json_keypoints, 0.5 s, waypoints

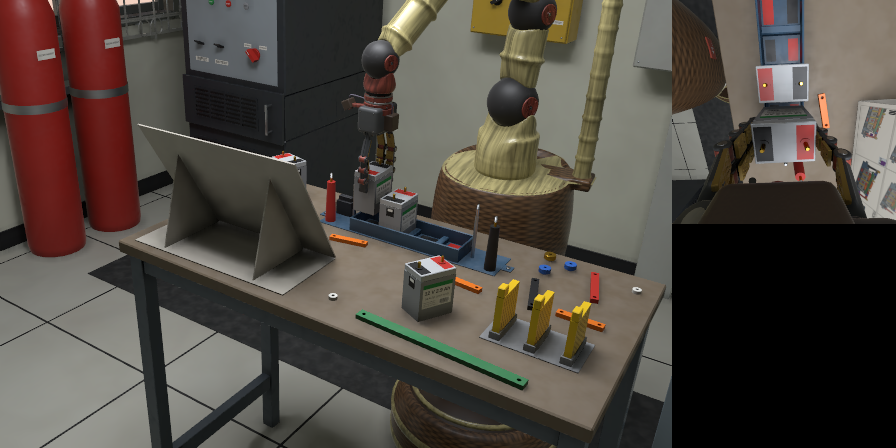R 416 -212 126, -1 -1 -100, 99 -11 -1, 78. Base. Camera 1799 413 713, -80 -42 -42, -47 88 2
{"arm": {"points": [417.1, -211.1, 246.3, 367.4, -206.7, 126.7, 465.1, -217.1, 126.0]}, "base": [0.0, 0.0, 0.000]}

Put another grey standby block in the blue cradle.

{"arm": {"points": [417.9, -211.5, 242.0, 375.2, -208.0, 122.2, 459.2, -217.1, 121.8]}, "base": [-0.2, 0.4, 0.001]}
